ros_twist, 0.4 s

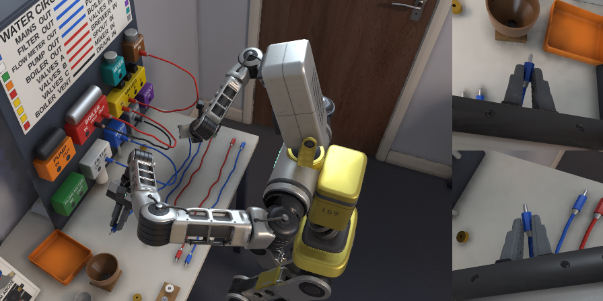R 483 -193 67, 53 -47 -70, -75 -65 -13, 13. L 509 266 99, 15 63 -77, 98 -17 6, 13. Base. Camera -33 853 1265, 22 -63 -75, -94 -35 2

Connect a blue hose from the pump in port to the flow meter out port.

right_twist: {linear: {x: -0.075, y: 0.189, z: 0.051}, angular: {x: 0.22, y: -0.22, z: 0.46}}
right_gripper: {position: 0.000}
left_twist: {linear: {x: 0.041, y: -0.012, z: 0.174}, angular: {x: -0.05, y: -0.19, z: -0.64}}
left_gripper: {position: 0.000}
cmd_vel: {linear: {x: 0.000, y: 0.000}, angular: {z: 0.000}}
